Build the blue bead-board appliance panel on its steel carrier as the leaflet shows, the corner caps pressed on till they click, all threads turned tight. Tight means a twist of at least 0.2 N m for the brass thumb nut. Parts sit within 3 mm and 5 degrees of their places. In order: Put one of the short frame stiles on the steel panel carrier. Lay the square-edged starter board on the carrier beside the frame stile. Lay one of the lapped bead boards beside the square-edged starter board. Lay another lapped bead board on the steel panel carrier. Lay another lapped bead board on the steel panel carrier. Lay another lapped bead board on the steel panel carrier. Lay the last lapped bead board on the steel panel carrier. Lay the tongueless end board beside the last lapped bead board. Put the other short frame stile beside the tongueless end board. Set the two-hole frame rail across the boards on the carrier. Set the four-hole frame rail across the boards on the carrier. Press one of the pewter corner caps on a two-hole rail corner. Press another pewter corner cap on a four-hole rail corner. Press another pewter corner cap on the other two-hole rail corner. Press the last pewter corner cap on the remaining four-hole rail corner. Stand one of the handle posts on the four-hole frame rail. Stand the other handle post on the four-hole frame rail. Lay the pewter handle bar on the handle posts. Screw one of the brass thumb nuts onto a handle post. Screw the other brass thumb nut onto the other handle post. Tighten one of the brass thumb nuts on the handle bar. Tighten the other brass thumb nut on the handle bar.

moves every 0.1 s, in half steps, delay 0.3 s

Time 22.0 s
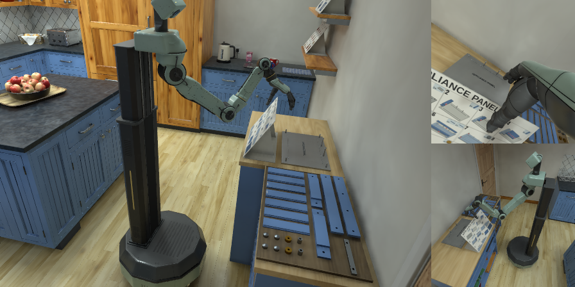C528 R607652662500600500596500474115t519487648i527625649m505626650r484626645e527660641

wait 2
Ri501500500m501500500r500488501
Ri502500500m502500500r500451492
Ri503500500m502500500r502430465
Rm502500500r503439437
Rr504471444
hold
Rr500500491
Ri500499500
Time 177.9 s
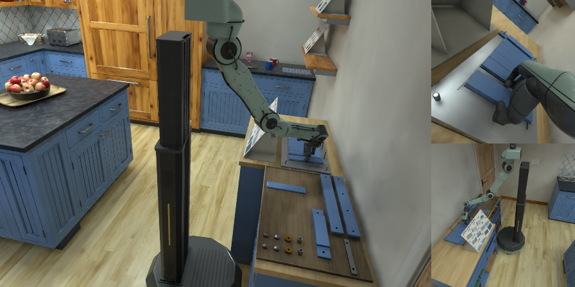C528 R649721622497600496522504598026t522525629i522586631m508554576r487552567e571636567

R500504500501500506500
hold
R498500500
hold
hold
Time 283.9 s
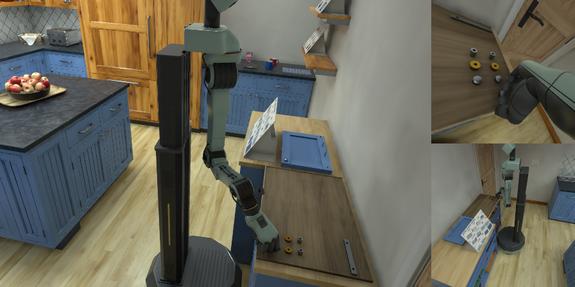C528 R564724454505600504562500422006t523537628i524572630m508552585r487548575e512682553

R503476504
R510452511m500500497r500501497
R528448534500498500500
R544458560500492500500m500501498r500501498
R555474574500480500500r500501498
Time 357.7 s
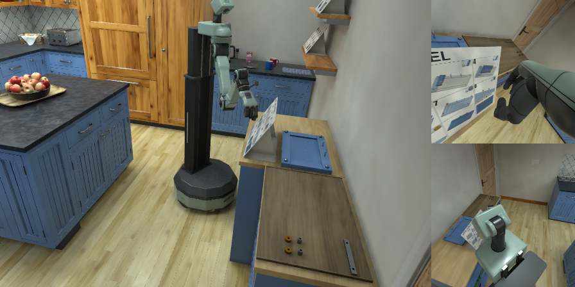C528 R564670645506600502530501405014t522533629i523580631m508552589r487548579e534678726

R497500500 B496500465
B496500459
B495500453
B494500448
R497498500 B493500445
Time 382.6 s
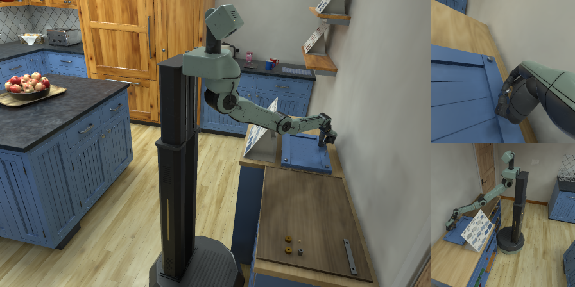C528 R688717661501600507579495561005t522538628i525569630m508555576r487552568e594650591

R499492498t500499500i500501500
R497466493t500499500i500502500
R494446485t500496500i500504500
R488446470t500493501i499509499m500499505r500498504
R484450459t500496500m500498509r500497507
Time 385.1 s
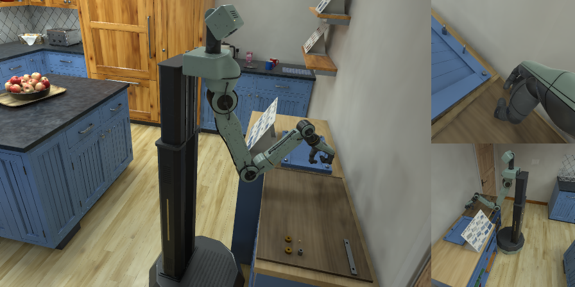C528 R651699574505600506600494505015t522533629i523580630m508552590r487549580e552699552

R459502398498532501500
R459502398498532501500
R458500396498532501500
R457500397498532501500
R457502397498532501500
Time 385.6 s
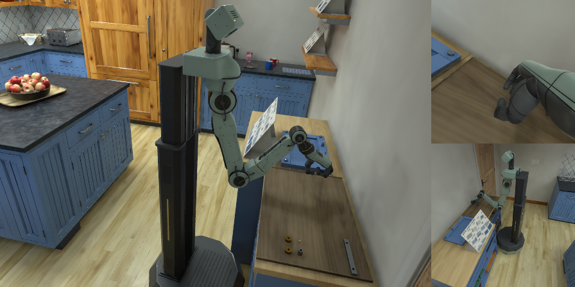C528 R639699546507600505597494475015t522533629i523580630m508552590r487549580e541703545

R458500396500530500500
R459500398500528500500
R459502398498528501500
R458502396498528501500
R458500396498526501500
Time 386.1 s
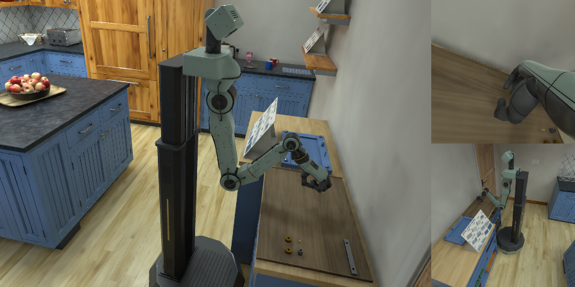C528 R627699517509600504585494448015t522533629i523580630m508552590r487549580e533704541

R458500394498524501500
R458500396498522501500
R458500396498520501500
R458500394496516501500
R458500394
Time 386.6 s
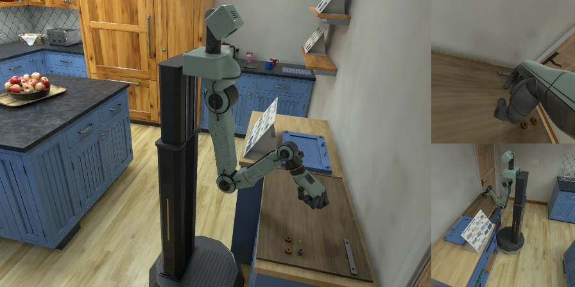C528 R615699489510600502570495429015t522533629i523580630m508552590r487549580e531704536

R459502398498502501500
R459504404
R465508417
R474514435
R484514459
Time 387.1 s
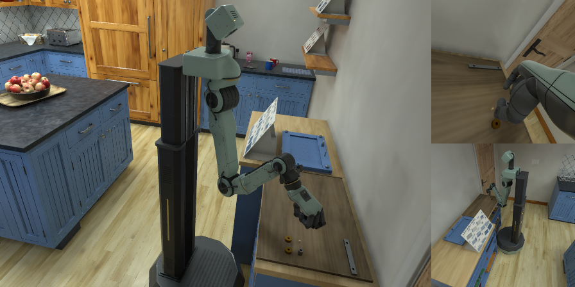C528 R603700461509600501562495422015t522533629i523580630m508552590r487549580e532703527

R493508483
hold
hold
hold
R503520503
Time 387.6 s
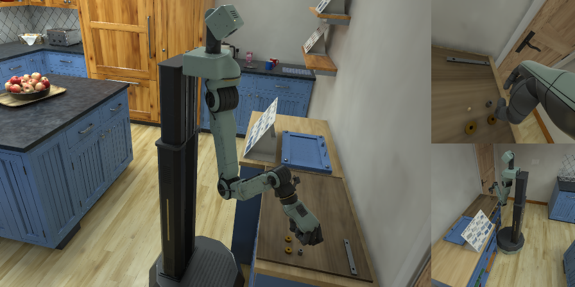C528 R597702446509600500562494422015t522533629i523580630m508552590r487549580e531702521

R504542505
R505556507
R504558505
R501554504
R501548502500502500500
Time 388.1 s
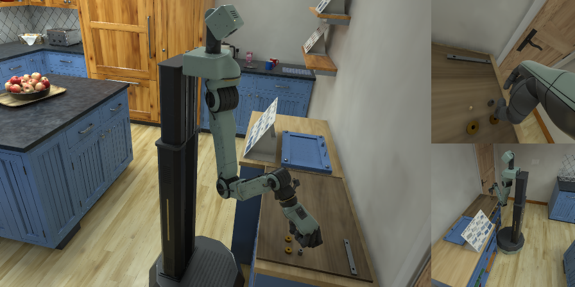C528 R597707447509600500562494422015t522533629i523580630m508552590r487549580e530703524

R500538500
R500528500498500501500
hold
R500504500
hold
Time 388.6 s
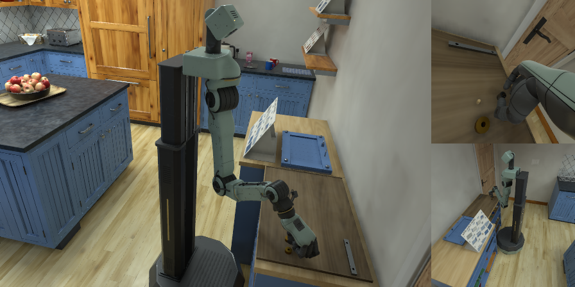C528 R598721448509600500562495421015t522533629i523580630m508552590r487549580e526705531

R498500501
Rt500502500i500499500
Rt500505500i500495500
hold
Ri500495500
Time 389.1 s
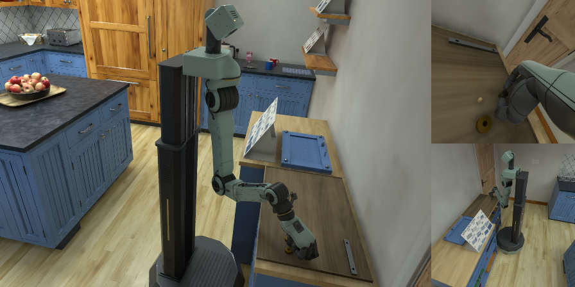C528 R598723447508600500562494422015t522533629i523580630m508552590r487549580e525705532

Ri500495500
Rt500501500i500495500
Rt500502500i501495500
Rt500498500i500499500
Rt501502498i501497498m500500499r500500499
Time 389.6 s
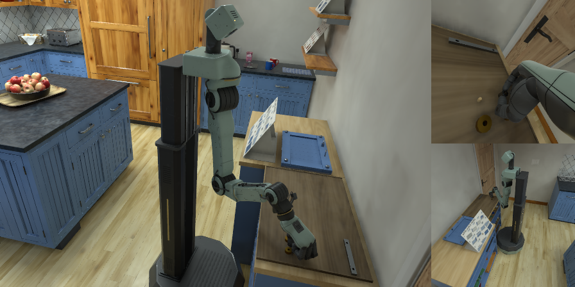C528 R598723447508600500562494422007t522537629i524574630m508552590r487549580e525705532

Rt501506496i501494496m500500496r500500496
Rt501510496i502491495
Rm500500496r500500496
Ri502491496m500500496r500500497
Rt500505499i501493498m500500496r500500497
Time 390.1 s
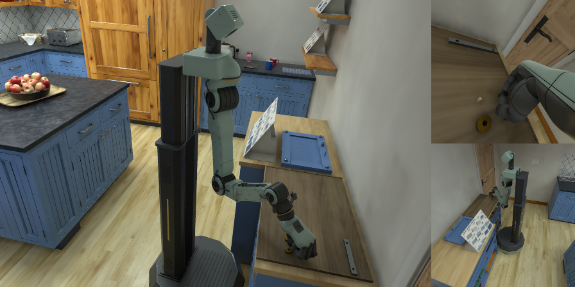C528 R598723447508600500562494422004t523538628i524571630m508552588r487549578e525705532

Rt500502500i500496499m500500496r500500497
R501496502m500500496r500501497
R502474506t500503499m500500496r500501497
R507448512m500500496r500501497
R514430529t500504498i501494497m500501497r500501497
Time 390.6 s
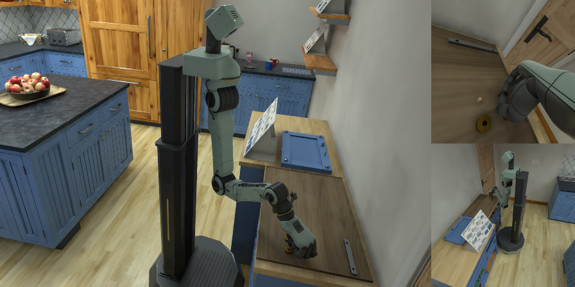C528 R598723447508600500562494422004t522539629i524570631m508552581r487549572e525705531

R521426548t500505498
R531440567503498501500i501494497m500501499r500502499
R540458583503494501500t500507497i501493496
R543476592500488500500t501508497i502492496
R543490597500482500500t501509496i502491495
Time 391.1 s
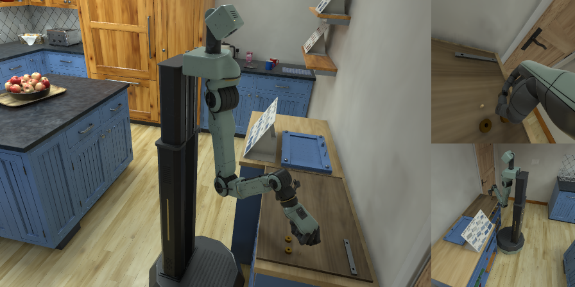C528 R600709454509600499562494422004t522539628i524570631m508553576r487550568e529704529

R544496599502478499500
R546500598502476499500t501510496i502489495
R545500596502474499500
R545500596502472499500
R546500598502470499500
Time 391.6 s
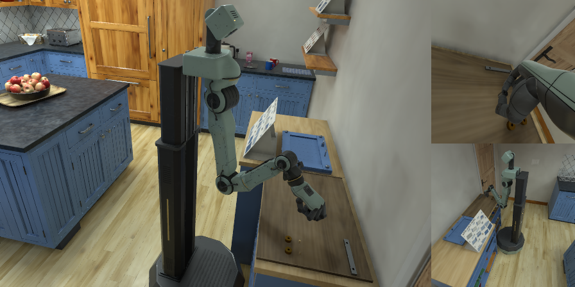C528 R613703482508600500572494431004t522539628i525570630m508554576r487552568e530705536

R546502598502470499500
R546502598502470499500
R545500596502470499500
R545500596502468499500
R545500596502468499500
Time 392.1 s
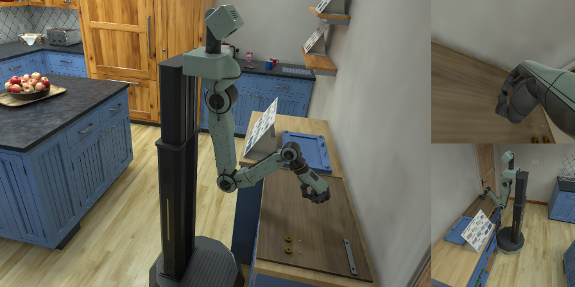C528 R624703506508600502587494450003t522539628i525570631m508554576r487552568e531705539

R546500598502468499500
R546498598504466499500
R546500598502466499500
R546500598502468499500
R546500598502468499500
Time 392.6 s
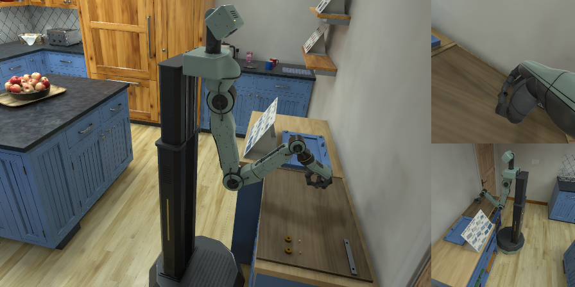C528 R637703532507600504597495477003t522539628i525570631m508554576r487552568e538704541

R546500598502468499500
R545500596502470499500
R546498598504472499500
R546498598504472499500
R546500598501472497500
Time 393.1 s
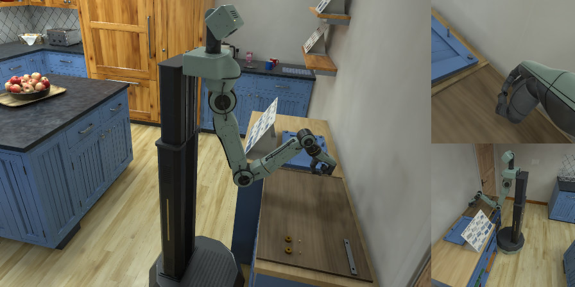C528 R649703559504600506600495508003t522539628i525570631m508554576r487552568e549700546

R546500598501474497500
R546500598502476499500
R545500596502480499500
R545498596501482497500
R546498598501486497500
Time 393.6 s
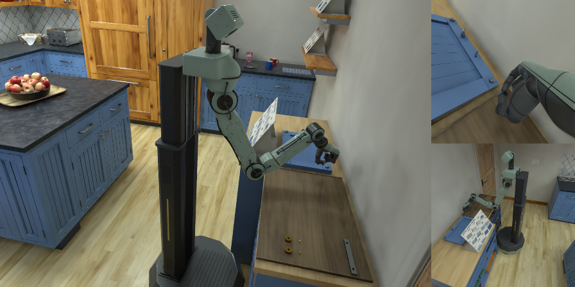C528 R661703586503600507594495533003t522539628i525570631m508554576r487552568e562694554

R544498599
R542500593
R539500586
R532498569
R525498551
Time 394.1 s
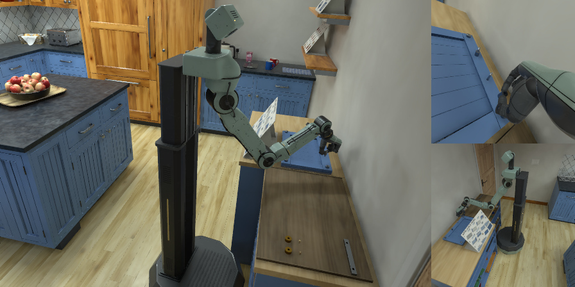C528 R675703616501600507589496546003t522539628i525570631m508554576r487552568e577682568

R513504527
R506508509
Rt502508497i501491495
R499504498t502505498i500494496m500501499r499500499
R499502498502500499500t501504499i500495497
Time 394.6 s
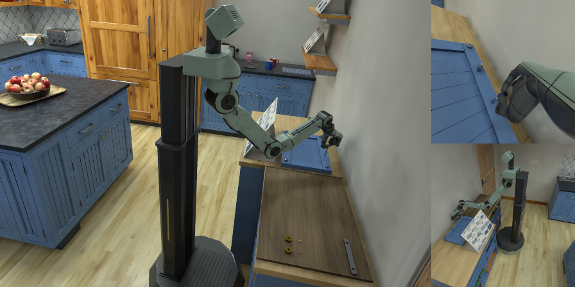C528 R681703630501600507589495546003t522539628i525570631m508554576r487552568e582676574

hold
hold
hold
hold
R501500502501498502500
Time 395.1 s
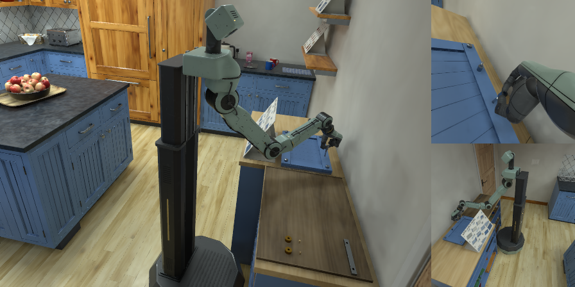C528 R681704630502600508589494546005t524539629i524570631m508555575r486552567e581677574

R503500503501498504500
R504502500501500504500
R502508499
R500510500
R498510501
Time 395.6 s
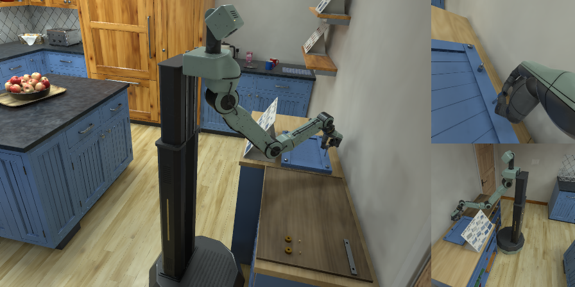C528 R682704630500600509588496547005t523538629i524570631m508555575r486552567e582676574

R498512501
R500514500
R500512500
R500510500
R500510500
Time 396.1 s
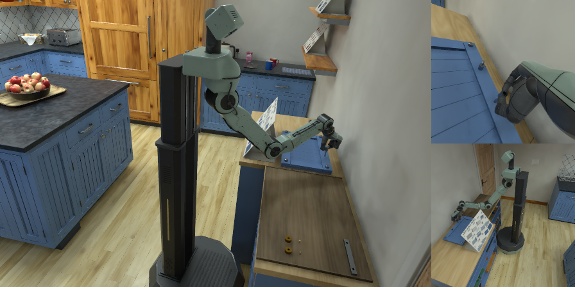C528 R682708630500600509588496547005t523538629i524570631m508555575r486552567e582676573

R500510500
R500512500
R500512500
R500510500
R500510500
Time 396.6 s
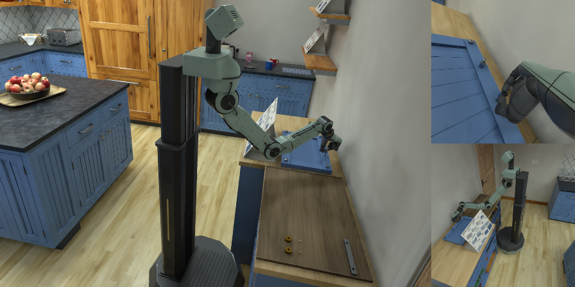C528 R682711630500600509588496547005t523538629i524570631m508555575r486552567e581677573

R500510500
R500512500
R500512500
R500512500
R500510500
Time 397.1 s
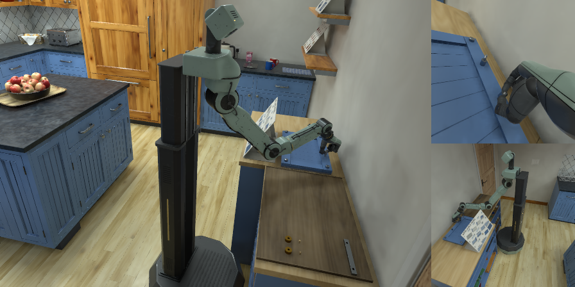C528 R682714630500600509588496547005t523538629i524570631m508555575r486552567e581678573

R500512500
R500510500
R500508500
R500506500t499505498i501494497m500500501
R500506500t499506498
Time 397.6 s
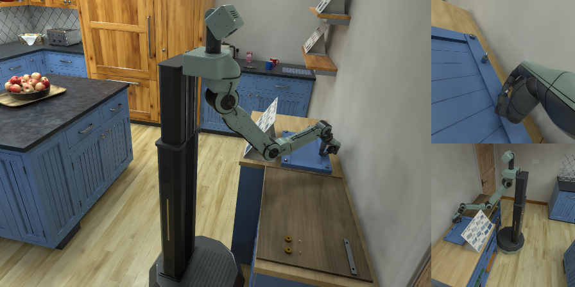C528 R682717630500600509588496547005t523538629i524570631m508555575r486552567e580678573

Rt499507497i501493496
Rt500509497i501492496
Ri502491495
Rt500505498i501495498
R500504500t500499500i500499500
R500502500i500501500
R500500500t500499500
R497490493t500499500i500502500
R494470479t500498500
R488464455t500495500i499505499m500500501r500500501
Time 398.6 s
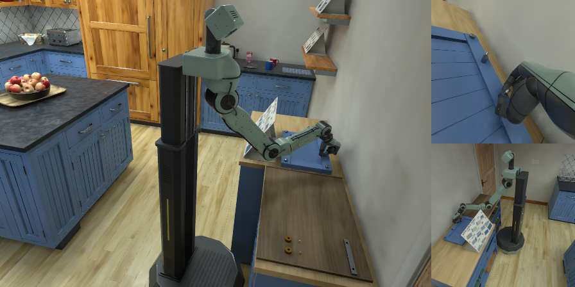C528 R682717630500600509588496547006t523537629i524570630m508555576r486552567e580678573

R480472424t500494500i499509499m500499506r500498505
R475482405t500497500m500500507r500499506
R474490396499502503500i500504501m500500507r501499506
R473496395499506503500t500501500i500500501m500500506r501499506
R473500395501510502500t500501500m500499505r501499506
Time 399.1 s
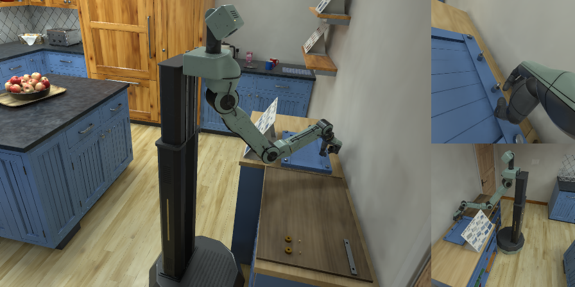C528 R679711620500600509588495547014t523533629i524576630m508554578r486551568e578682568

R473500395501512502500m500498505r500498505
R472500393499514503500
R472500393499514503500
R473502395499514503500
R473502395499516503500
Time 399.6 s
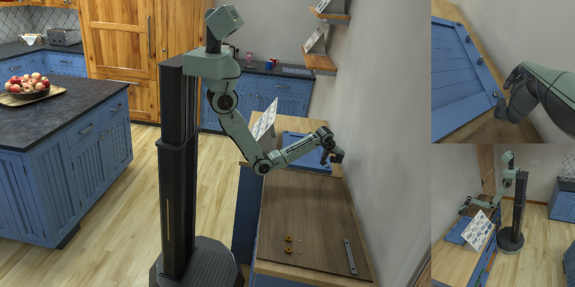C528 R671709589501599510592495539015t522532629i523580631m508552589r487549579e567692552

R472500393500518500500
R472500393500518500500
R473500395499518503500
R475500394499518503500
R473502395498518501500
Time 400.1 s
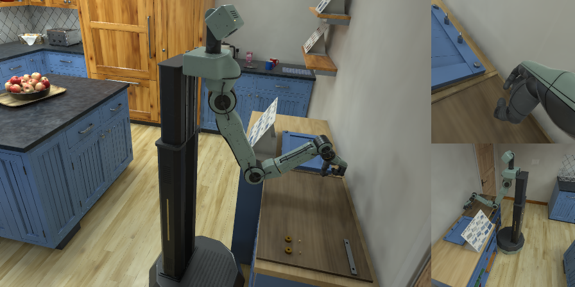C528 R663709560503599510597495525015t522532629i523580631m508552589r487548579e558697543

R473502395500518500500
R473500395500518500500
R475500394499516503500
R475500394499516503500
R477500393498516501500
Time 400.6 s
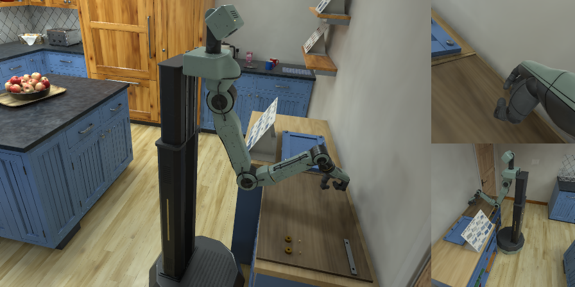C528 R656710534504599510599495510015t522532629i523580631m508552589r487548579e552699536

R479500394500516500500
R484500395500516500500
R485500394498516501500
R489500392498514501500
R494500393498512501500
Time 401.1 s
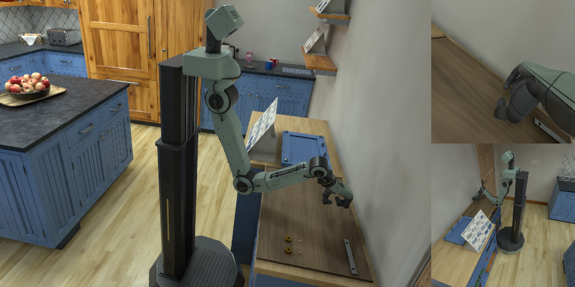C528 R648709501505599511600496493015t522532629i523580631m508552589r487548579e550698526

R496500392498510501500
R500500392498508501500
R503500395
R504500402
R501502416
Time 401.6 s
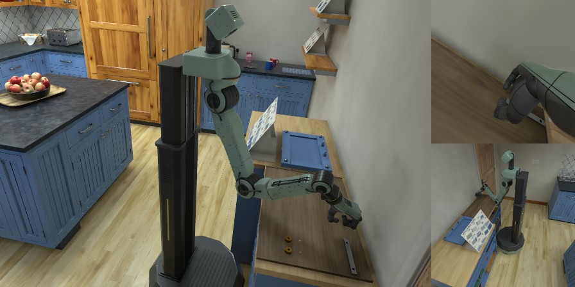C528 R646710474506599510598496482015t522532629i523580631m508552589r487548579e552695516

R500506435
R501506459
R500502483
hold
hold
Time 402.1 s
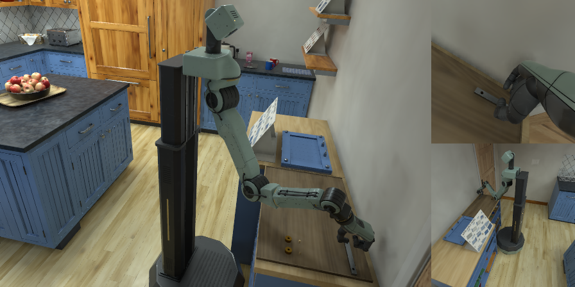C528 R646711448505599510598497480015t522532629i523580631m508552589r487548579e557686501

hold
R501520502
R501542502502502499500
R501550502
R500546500
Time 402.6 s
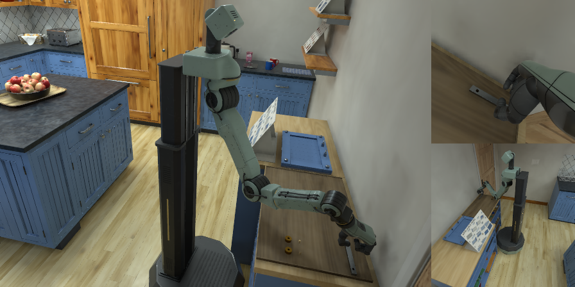C528 R646711447506599509598496480015t522532629i523580631m508552589r487548579e557686501

R500538500
R500528500
R500516500
hold
hold
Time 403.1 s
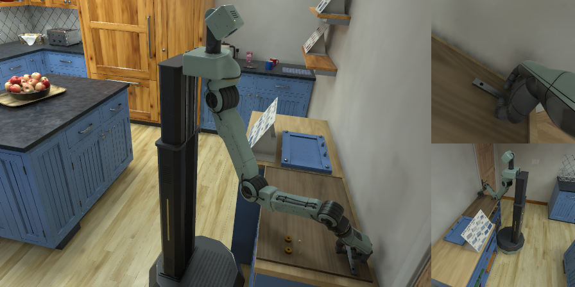C528 R647723447506599510598496479015t522532629i523580631m508552589r487548579e555688503

R498498501498500501500t500501500i500498500
Rt500505500i501495500
R500500500
Ri501495500
Ri500495500
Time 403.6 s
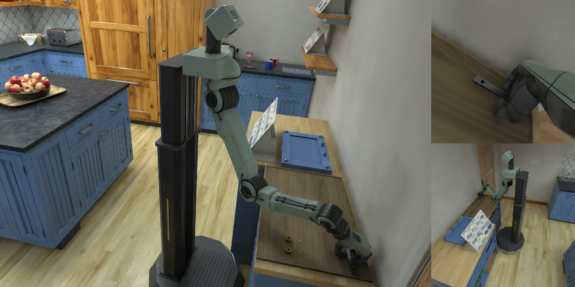C528 R646725447506599509598496479014t522533629i523580631m508552589r487548579e555689503

Rt500501500i500495500
Rt500497500i500495500
Rt500500499i500498498
Rt500505497i501495496m500500497r500501497
Rt501511495i502492495m500499496r500500496
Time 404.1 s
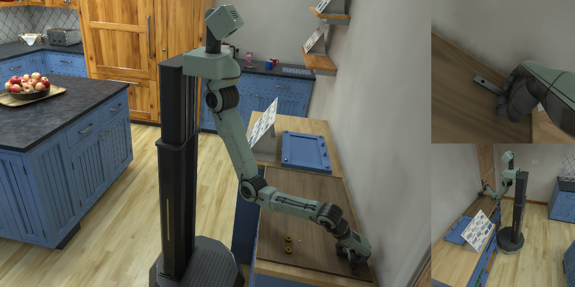C528 R647725447506599509598496479006t522537629i524571631m508552589r487548579e555689504

Rt501511496i502491496
Rt501511496i502490496m500500496r500500497
Rt501512496m500500496r500500497
Rt501512495i501489495m500500496r500500497
R500500500m500500496r500501497
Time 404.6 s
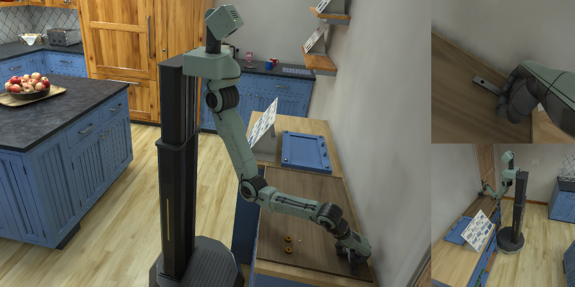C528 R646725447506599509598496479004t523538628i525570630m508551585r487548575e555689504

R500496500m500500496r500501497
R500474506
R503446514m500501497r500501497
R504422522
R505404528
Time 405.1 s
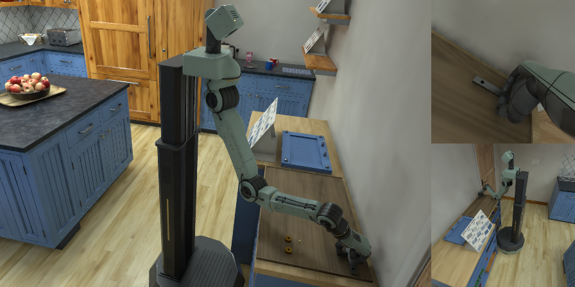C528 R646724447506599509598496479004t522538629i524570631m508552579r487550571e555689504

R504396531501498502500i502489494m500502499r500502499
R505396535
R510404548501496502500
R513414564
R516430582503494501500
